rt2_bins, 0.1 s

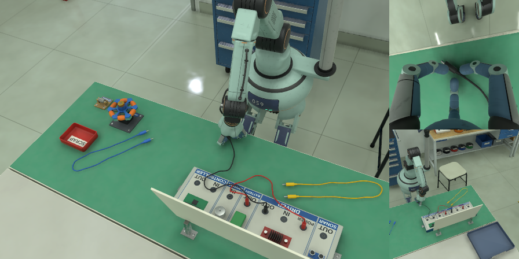R 323 -32 11, -21 -22 -95, 64 71 -30, 24, tips 0 -20 133, 17 10 132, -17 10 132. Base. Camera 1199 421 1191, -54 -38 -75, -48 87 -9

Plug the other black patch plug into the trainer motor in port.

0 128 128 125 128 128 128 211 128 128 128 128 128 128 128 128 128 128 128 128
